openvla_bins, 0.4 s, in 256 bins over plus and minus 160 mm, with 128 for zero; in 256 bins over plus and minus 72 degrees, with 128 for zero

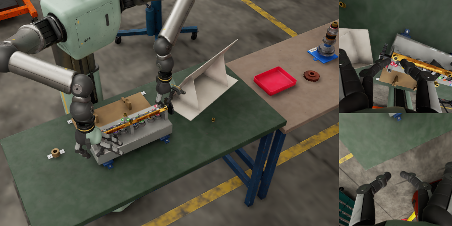R -279 151 1415, 1 70 72, 99 -13 11, 20, tips 0 -19 145, 23 103 129, 0 18 147, -23 103 129. L -19 -47 1799, 0 70 71, -69 52 -51, 20, tips 0 20 145, 23 -103 129, 0 -18 146, -23 -103 129. Base. Camera 1438, 0 -70 -72

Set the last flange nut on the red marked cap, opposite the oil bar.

128 128 128 128 128 128 41 128 128 128 128 128 128 128 128 128 128 128 128 151 129 108 128 122 122 53 128 131 128 128 128 128 128 125 128 128 128 128 128 128 128
